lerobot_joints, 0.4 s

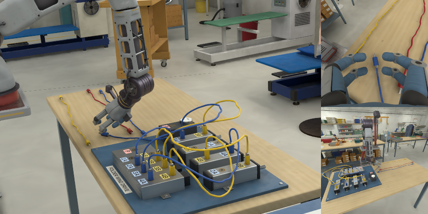R joints 10 62 113 48 50 -85, 545 83 36, -36 64 -68, 87 49 0, 32, tips 18 -24 130, 18 24 131, -18 24 130, -18 -24 131. Torso joints 567. Base. Camera 151 -1615 661, 32 89 -31, 93 -36 -7
{"j1.pos": 9.5, "j2.pos": 62.2, "j3.pos": 113.2, "j4.pos": 48.1, "j5.pos": 49.8, "j6.pos": -85.3, "grip.pos": 25, "thumb_x.pos": 18.4, "thumb_y.pos": -24.0, "thumb_z.pos": 130.2, "index_x.pos": 18.4, "index_y.pos": 23.8, "index_z.pos": 130.7, "middle_x.pos": -18.4, "middle_y.pos": 23.6, "middle_z.pos": 130.5, "ring_x.pos": -18.4, "ring_y.pos": -24.0, "ring_z.pos": 130.8, "t1.pos": 567.0, "forward.pos": 0.0, "left.pos": 0.0, "turn_left.pos": 0.0}

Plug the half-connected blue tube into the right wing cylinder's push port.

{"j1.pos": 7.4, "j2.pos": 64.1, "j3.pos": 108.8, "j4.pos": 41.7, "j5.pos": 52.3, "j6.pos": -83.0, "grip.pos": 16, "thumb_x.pos": 18.4, "thumb_y.pos": -19.0, "thumb_z.pos": 130.2, "index_x.pos": 18.4, "index_y.pos": 17.0, "index_z.pos": 130.7, "middle_x.pos": -18.4, "middle_y.pos": 16.8, "middle_z.pos": 130.4, "ring_x.pos": -18.4, "ring_y.pos": -17.2, "ring_z.pos": 130.8, "t1.pos": 567.0, "forward.pos": 0.0, "left.pos": 0.1, "turn_left.pos": 0.0}
